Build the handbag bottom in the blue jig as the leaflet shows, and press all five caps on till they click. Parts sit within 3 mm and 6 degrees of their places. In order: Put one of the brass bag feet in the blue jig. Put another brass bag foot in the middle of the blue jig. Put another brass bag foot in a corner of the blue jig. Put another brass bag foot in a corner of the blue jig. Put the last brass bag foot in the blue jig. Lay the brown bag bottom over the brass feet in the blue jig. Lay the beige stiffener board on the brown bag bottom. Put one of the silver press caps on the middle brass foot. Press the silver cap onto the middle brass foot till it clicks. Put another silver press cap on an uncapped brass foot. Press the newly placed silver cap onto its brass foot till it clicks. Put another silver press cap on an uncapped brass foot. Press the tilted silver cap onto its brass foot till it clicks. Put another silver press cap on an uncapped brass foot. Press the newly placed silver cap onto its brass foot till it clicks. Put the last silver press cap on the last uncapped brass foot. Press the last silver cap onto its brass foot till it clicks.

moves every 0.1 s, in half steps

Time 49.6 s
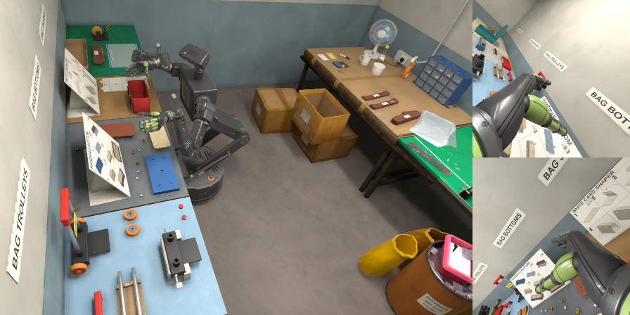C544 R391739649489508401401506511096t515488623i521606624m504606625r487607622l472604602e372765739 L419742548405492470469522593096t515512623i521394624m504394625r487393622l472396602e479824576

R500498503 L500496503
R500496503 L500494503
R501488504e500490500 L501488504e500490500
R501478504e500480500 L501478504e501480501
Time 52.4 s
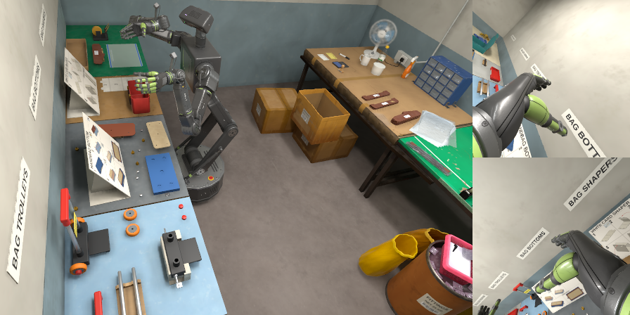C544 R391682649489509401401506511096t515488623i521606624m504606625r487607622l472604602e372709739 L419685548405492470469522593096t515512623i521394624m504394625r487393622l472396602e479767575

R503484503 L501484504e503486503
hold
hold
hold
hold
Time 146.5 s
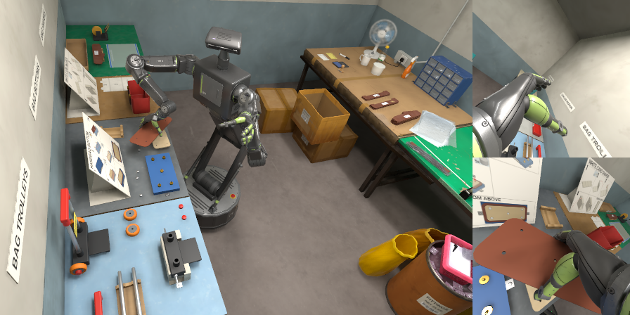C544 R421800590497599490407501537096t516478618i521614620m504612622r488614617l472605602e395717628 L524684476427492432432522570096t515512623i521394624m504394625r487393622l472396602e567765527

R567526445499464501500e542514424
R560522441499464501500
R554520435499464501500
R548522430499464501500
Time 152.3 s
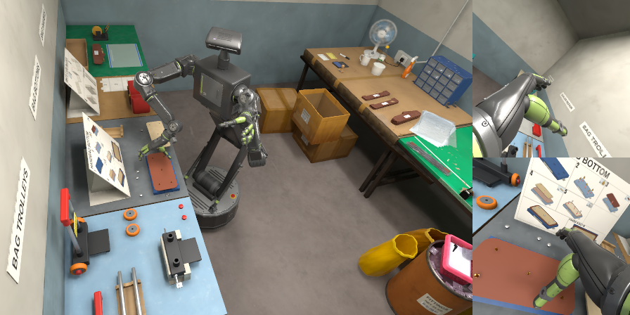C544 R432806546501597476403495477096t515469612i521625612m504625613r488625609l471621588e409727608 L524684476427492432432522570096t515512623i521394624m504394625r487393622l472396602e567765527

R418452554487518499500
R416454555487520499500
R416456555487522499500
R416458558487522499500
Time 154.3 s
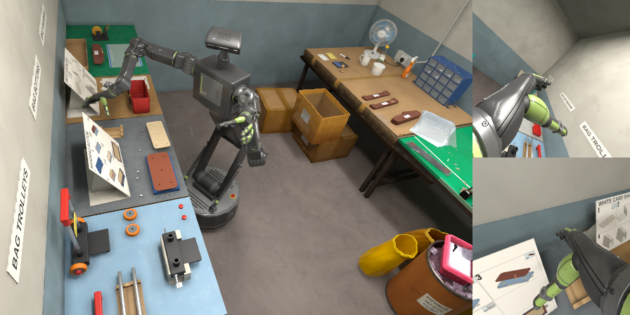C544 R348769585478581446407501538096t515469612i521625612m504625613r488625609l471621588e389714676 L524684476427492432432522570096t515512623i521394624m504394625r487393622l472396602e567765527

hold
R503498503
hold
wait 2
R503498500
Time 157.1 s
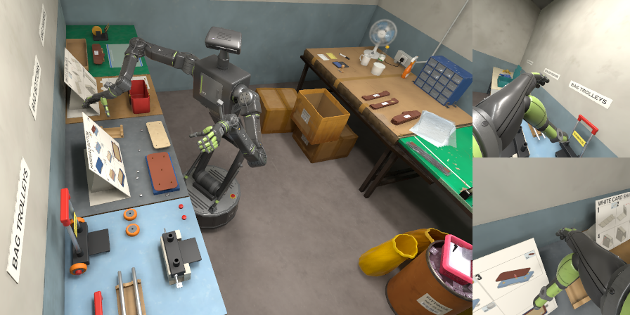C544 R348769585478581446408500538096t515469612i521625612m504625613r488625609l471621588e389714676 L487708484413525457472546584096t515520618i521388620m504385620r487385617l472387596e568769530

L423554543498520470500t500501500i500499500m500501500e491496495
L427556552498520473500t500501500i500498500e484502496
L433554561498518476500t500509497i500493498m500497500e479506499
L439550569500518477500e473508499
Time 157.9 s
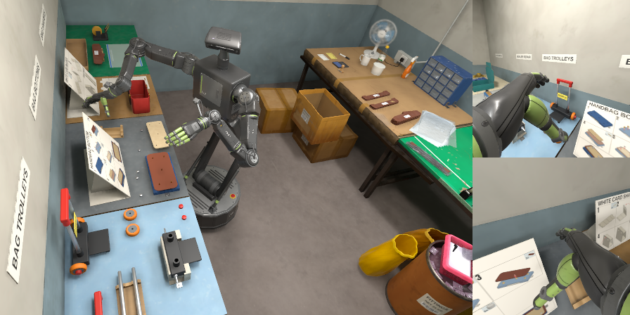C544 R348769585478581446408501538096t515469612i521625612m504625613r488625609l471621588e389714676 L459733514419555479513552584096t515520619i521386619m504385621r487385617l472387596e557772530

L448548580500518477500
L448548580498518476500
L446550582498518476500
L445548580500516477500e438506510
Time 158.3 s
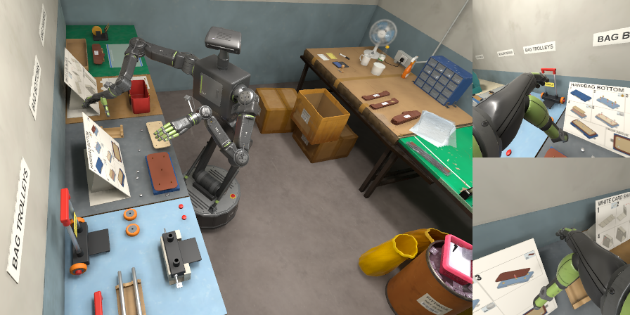C544 R348769585478581446408501538096t515469612i521625612m504625613r488625609l471621588e389714676 L447744532428568488533549581096t515520619i521386619m504385621r487385617l472387596e545774532

L446548579500516477500e437502511
L448548580498516479500e437504517
L448550580498518479500e435504521
L448548580500518477500e435502524
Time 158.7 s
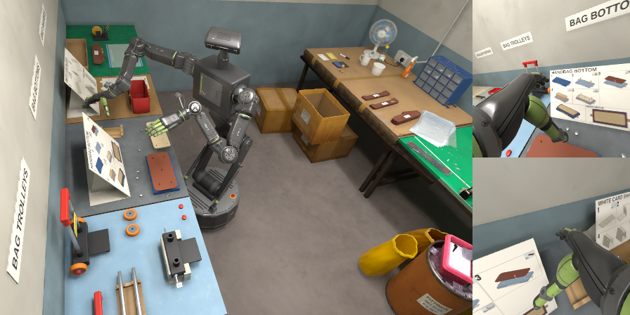C544 R348769585478581446408501538096t515469612i521625612m504625613r488625609l471621588e389714676 L436756549440580495551543575096t515520619i521386619m504385621r487385617l472387596e531775536

L451550580500516477500e437502528
L454552583498516479500e441502532
L461556584497516477500e447504535
L468558586498516479500e453506538
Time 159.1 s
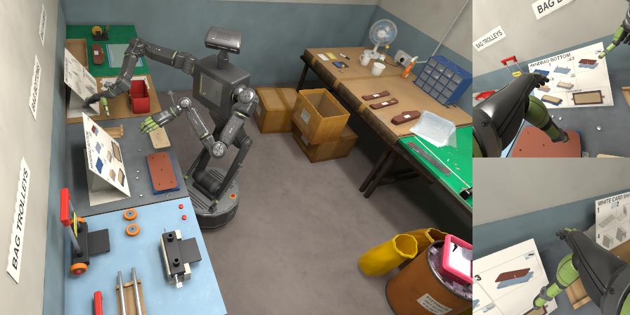C544 R348769585478581446408501538096t515469612i521625612m504625613r488625609l471621588e389714676 L426768568454589500566535567096t515520619i521386619m504385621r487385617l472387596e518775543

L476562585500516480500e460510539
L485564585500514480500e465514542
L492566586500514483500e471514544
L495566586500514483500e472504532
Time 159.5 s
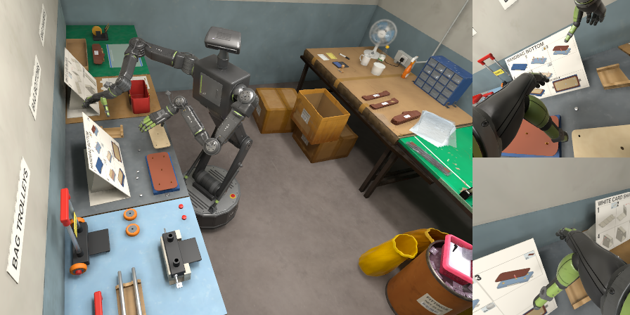C544 R348769585478581446408501538096t515469612i521625612m504625613r488625609l471621588e389714676 L423783587467594504577525559096t515520619i521386619m504385621r487385617l472387596e510778552

L499566585500512483500e464482515
L497566584500512483500e456466505
L499568582500512483500e456472516
L499568582500512483500e465496539
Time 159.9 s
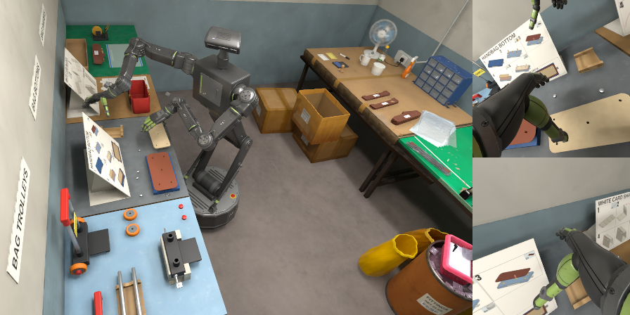C544 R348769585478581446408501538096t515469612i521625612m504625613r488625609l471621588e389714676 L422798605480598505585515551096t515520618i521386619m504385621r487385617l472387596e502773555

L500570578500512486500
L501570568500510486500
L504564545498508490500
L505552521
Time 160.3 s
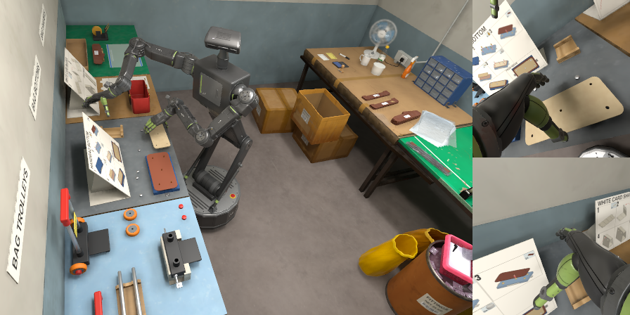C544 R348769585478581446408501538096t515469612i521625612m504625613r488625609l471621588e389714676 L422813618489599505589508545096t515520618i521386619m504385621r487385617l472387596e499777566

L503532506
L503512500
hold
L503498500
hold
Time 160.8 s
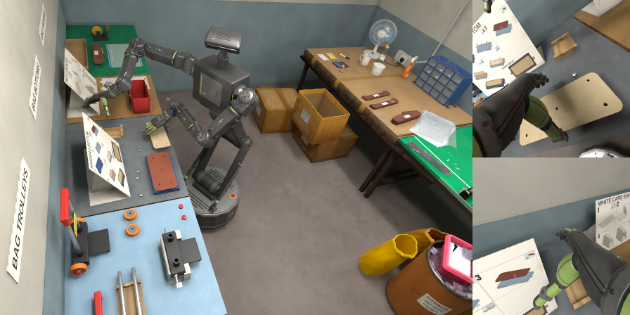C544 R348769585478581446408501538096t515469612i521625612m504625613r488625609l471621588e389714675 L422816618489599505589508545096t515520618i521386619m504385621r487385617l472387596e500778567

hold
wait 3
L506496500
L506494500
hold
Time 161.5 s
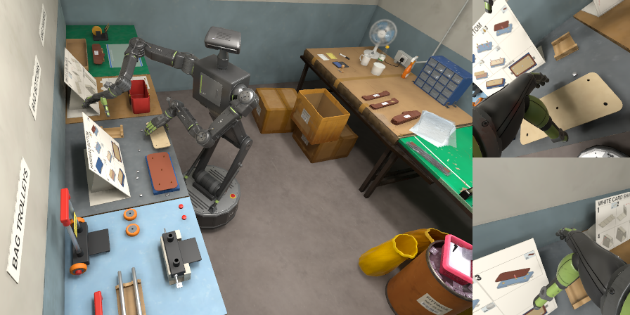C544 R348769585478581446408501538096t515469612i521625612m504625613r488625609l471621588e389714675 L423815618489599505589508545096t515520618i521386619m504385621r487385617l472387596e500779567

hold
hold
L504510507501502499500
L506520514504502499500e512520520
L507524513e519526524
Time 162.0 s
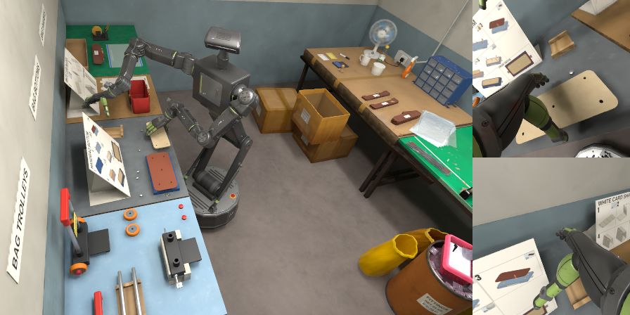C544 R348769585478581446408501538096t515469612i521625612m504625613r488625609l471621588e389714675 L423818620490599507589506544096t515520618i521386619m504385621r487385617l472387596e501780568

L506524506e516520518
L503524500e510512513
L503520500
L503510500
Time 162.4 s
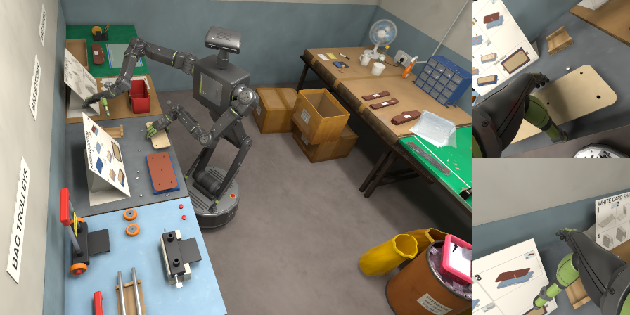C544 R348769585478581446408501538096t515469612i521625612m504625613r488625609l471621588e389714675 L423823620490599507589506545096t515520618i521386619m504385621r487385617l472387596e504784571

L503502500
hold
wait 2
Lt500488506i500511506m500513505r500512505l500510507
hold
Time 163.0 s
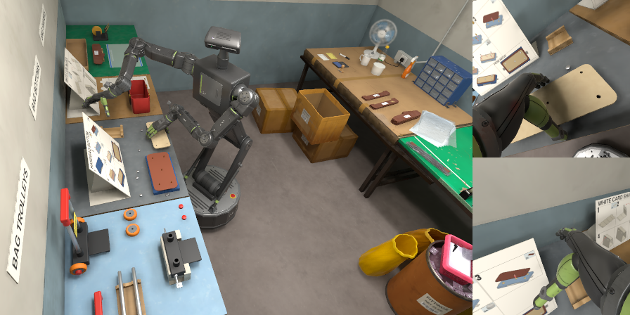C544 R348769585478581446408501538096t515469612i521625612m504625613r488625609l471621588e389714675 L423824620490599507589506545096t515516621i521390622m504391623r487390620l472392600e504784571

Lt500488505i500513505m500512504r500512504l500512508
Lt500490502i500511502m500507501r500507501l500508505
Lt500501500i500499500m500505500r500501500l500503502
Lt500483504i500505502r500502501
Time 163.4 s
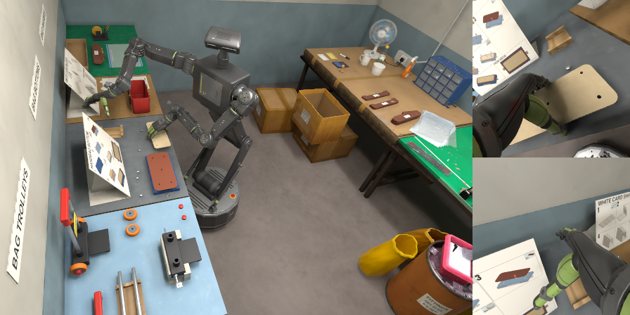C544 R348769585478581446408501538096t515469612i521625612m504625613r488625609l471621588e389714675 L423824620490599507589506545096t515513623i521395624m504400625r487397621l472401605e504784571

Lt501462504i499515504m500508501r500505501
Lt502443500i499527504m500512500r500507501
Lt502445500i499527504m500514500
Lt501446499i499532505m501518500r501508502l500502501
Lr501509502
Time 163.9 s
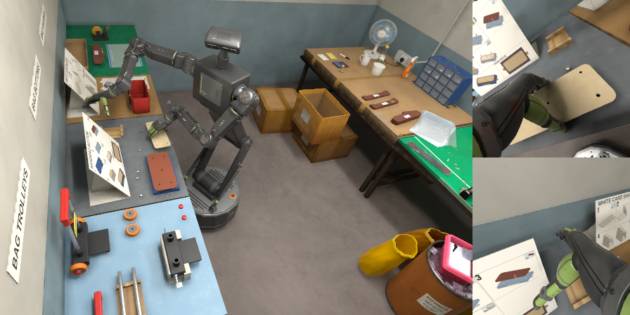C544 R348769585478581446408501538096t515469612i521625612m504625613r488625609l471621588e389714675 L423823621489599507589506545096t516509624i521395624m504399626r487397622l472402606e504784571

hold
Lt500445499r501507501
L503500500
L503496500
L501492499497500500500
L503490497
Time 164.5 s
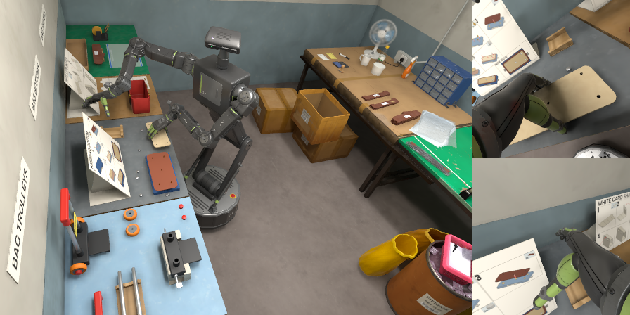C544 R348769585478581446408501538096t515469612i521625612m504625613r488625609l471621588e389714675 L423822620489599507589507544096t516509624i521396625m504399626r487397622l472402606e504784571

L504492499
L503494500499500499500
hold
hold
L503498500t499445499i499529504l500501500
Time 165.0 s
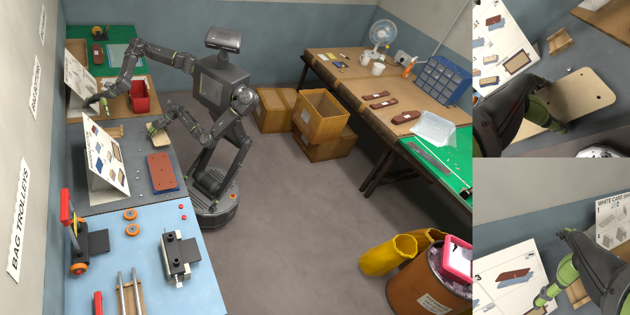C544 R348769585478581446408501538096t515469612i521625612m504625613r488625609l471621588e389714675 L423822620490599506589507544096t516509624i521396625m504399626r487397622l472402606e504783571

hold
hold
L504476496
L507456487
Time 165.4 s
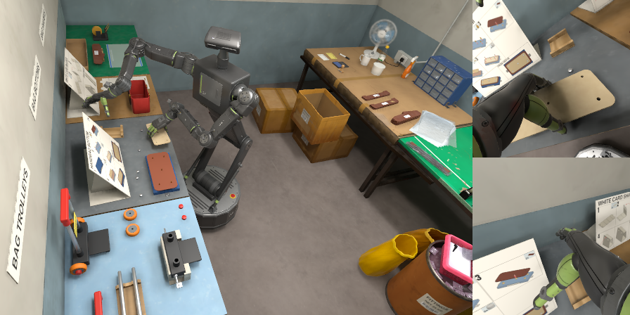C544 R348769585478581446408501538096t515469612i521625612m504625613r488625609l471621588e389714675 L424818619490599506589507544096t515509624i521398625m503399626r487397622l472402605e504783570

L513452457
L520458427503502500500e523488436
L525470408506504500500e534478413
L529480400e544476411
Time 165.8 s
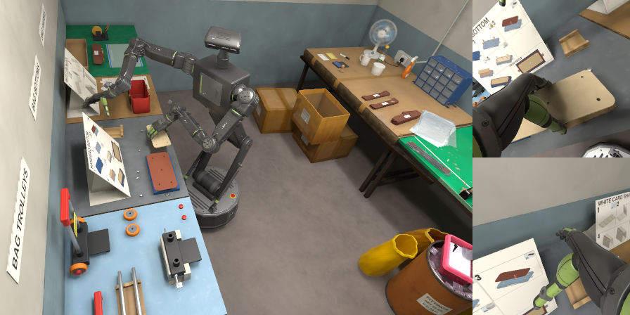C544 R348769585478581446408501538096t515469612i521625612m504625613r488625609l471621588e389714675 L428811603490599508590506543096t515509624i522398625m503399626r487397622l472402605e508780557

L531484399503502500500e552478420
L529486400504502501500e559480427
L528486399504502501500
L529488398503504500500
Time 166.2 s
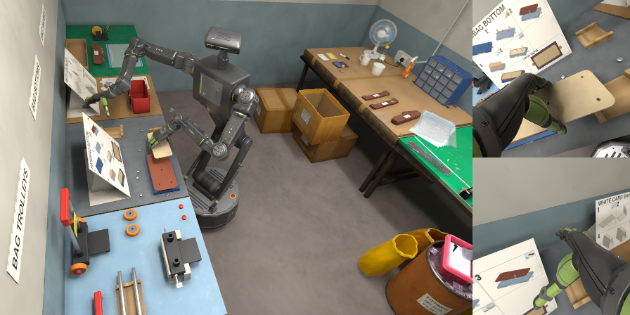C544 R348769585478581446408501538096t515469612i521625612m504625613r488625609l471621588e389714676 L433809581490599511591505541096t515509624i522398625m503399626r487397622l472402605e521776541

L529486398503504500500
L529488398504502501500t500446499i498527504l499502501
L531488399504502501500e563464455
L529490400503502500500e559460459
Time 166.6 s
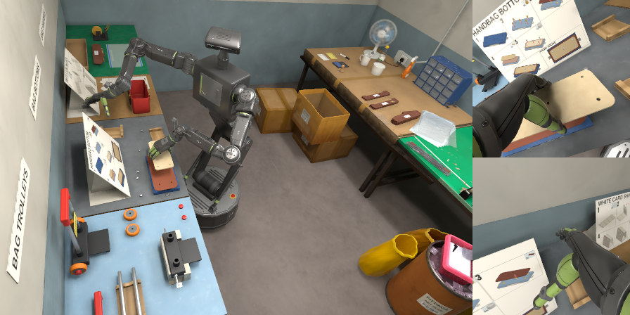C544 R348769585478581446408501538096t515469612i521625612m504625613r488625609l471621588e389714676 L439807559490598514592504539096t514509624i521397625m503399626r487397622l472402605e536769530

L525500408503502500500
L523514422503502500500
L516526452
L507530481
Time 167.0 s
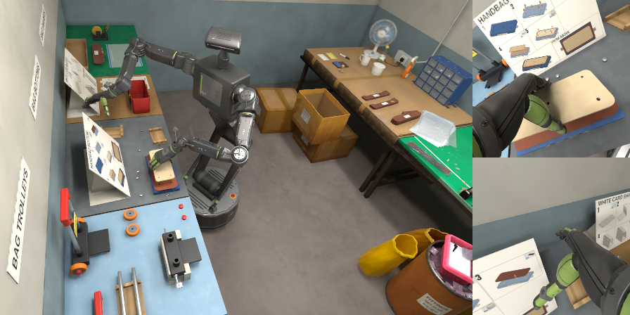C544 R348769585478581446408501538096t515469612i521625612m504625613r488625609l471621588e389714676 L442812545490598516593503537096t514509624i521397625m503399626r487397622l472402605e545765525

L504520499
hold
hold
L503498500
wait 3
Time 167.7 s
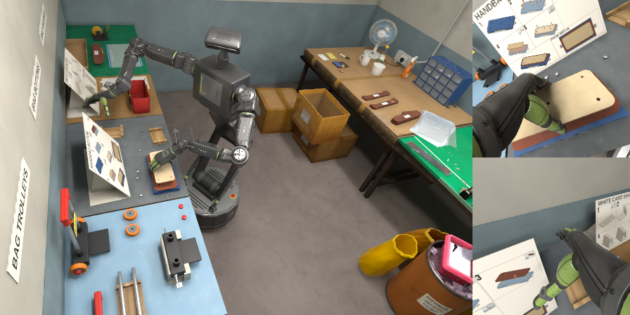C544 R348769585478581446408501538096t515469612i521625612m504625613r488625609l471621588e389714676 L442814545491598516593503538096t514509624i521397625m503399626r487397622l472402605e545766526

L501506499506500503500m502518499r502508501l499503502
L501514499509498505500
L503516497509496505500
L503512497506498506500
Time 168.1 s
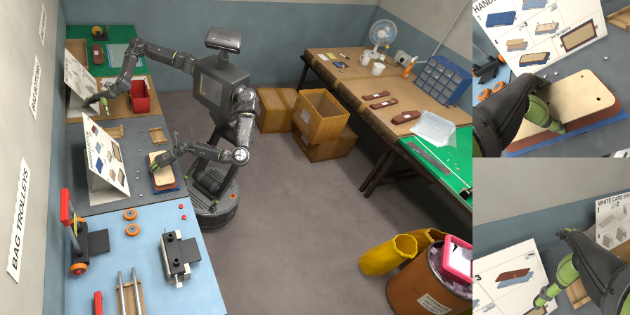C544 R348769585478581446408501538096t515469612i521625612m504625613r488625609l471621588e389714676 L442817545487597521592504539096t515509624i521397625m504399626r487397622l472403606e546767527

L503506497
L503502500501500501500
L503498500
hold
hold
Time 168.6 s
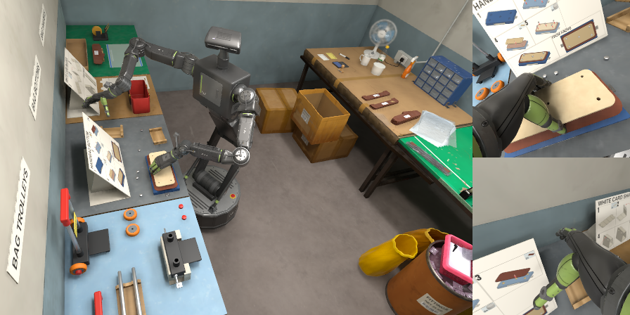C544 R348769585478581446408501538096t515469612i521625612m504625613r488625609l471621588e389714676 L442817545486597522592504539096t515509624i521397625m504399626r487397622l472403606e547768527

Lt500473503i499513503m501509500r501504501l499501500
Lt500501500i500499500m500501500r500500501l500499500
Lt500502499i500498499m500498500r500498500l500498499
Lt500502499i500495498m500495499r500495499l500497498
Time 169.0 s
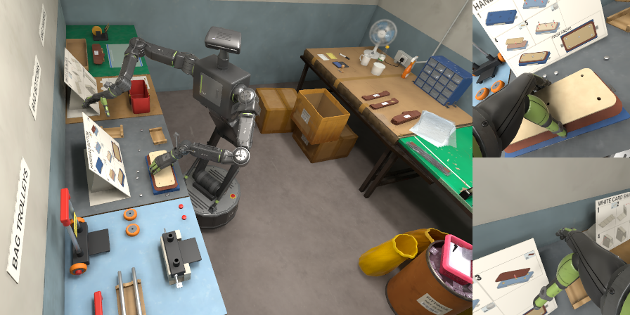C544 R348769585478581446408501538096t515469612i521625612m504625613r488625609l471621588e389714676 L442817545486597522592504539096t514514622i521396625m504397626r487396622l472402606e547768527

Lt500505497i500488494m500490496r500491496l499489493
Lt500507496i500488494m500490495l500490494
Lt500506497i500492496m500494497l500490494
hold
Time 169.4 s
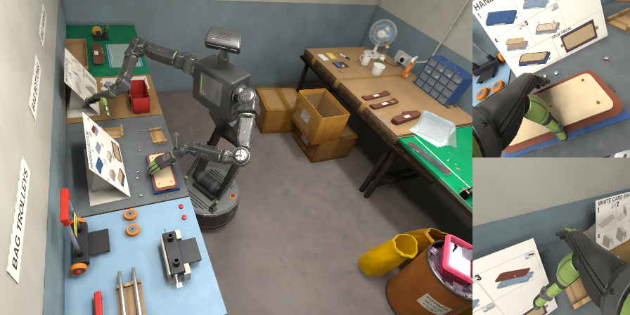C544 R348769585478581446408501538096t515469612i521625612m504625613r488625609l471621588e389714676 L442817545486597522592504539096t514520619i521390623m504387622r487387618l472391599e547768527

Lt501499501i500498499
hold
Li500497498
Li500497498
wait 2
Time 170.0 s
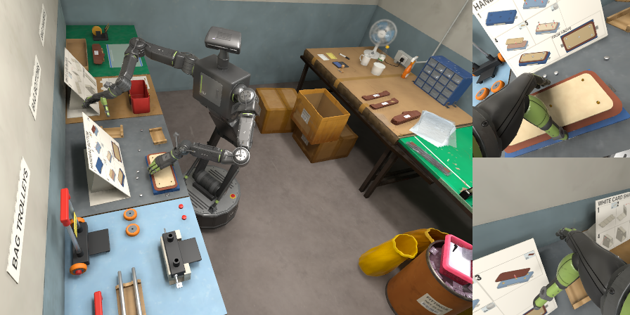C544 R348769585478581446408501538096t515469612i521625612m504625613r488625609l471621588e389714676 L442817545486597522592504539096t515519620i521392623m504387622r487387618l472390598e547768527

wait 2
L504476499
L506456497
L504450496
L504458496
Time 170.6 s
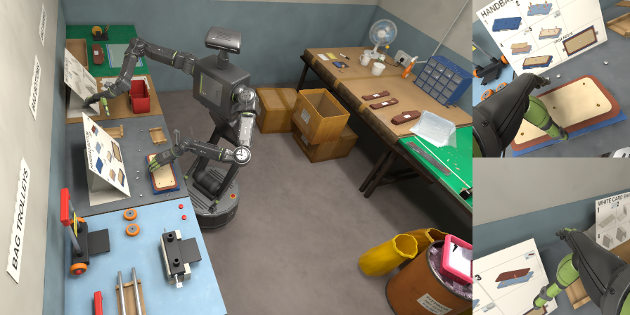C544 R348769585478581446408501538096t515469612i521625612m504625613r488625609l471621588e389714676 L442810544486597522592504539096t515519620i521392623m504387622r487387618l472390598e548765525

L504474499
hold
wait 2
Lt500499500m500501500
Lt500498501i499498499m500517501r500509502l500501501
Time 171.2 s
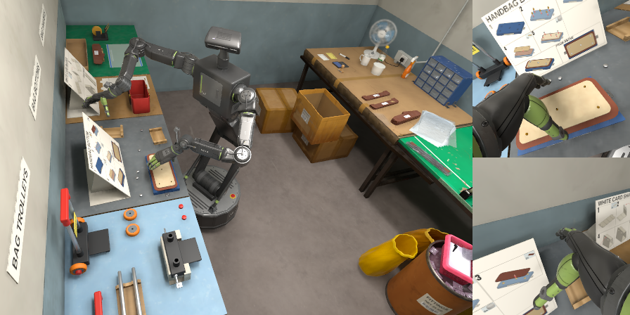C544 R348769585478581446408501538096t515469612i521625612m504625613r488625609l471621588e389714676 L443807544486597522592504539096t515518620i521392623m504388622r487387618l472390598e548764525

Lt500496502i497500500m501548490r500541499l501521509
Lt499495502i495502500m502561468r502568474l505555501
Lt500495502m502549454r502559453l507568474
Lr502531451l505547455
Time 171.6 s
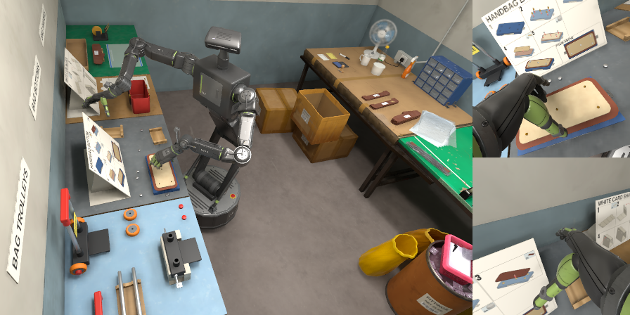C544 R348769585478581446408501538096t515469612i521625612m504625613r488625609l471621588e389714676 L443807544486597522592504539076t515513622i516394624m505450593r489453596l476444600e548764525

Li499500500r501507471l503518461
Lm500501494l501502484
Lr501500498l501500495
Lr500500499l500499497
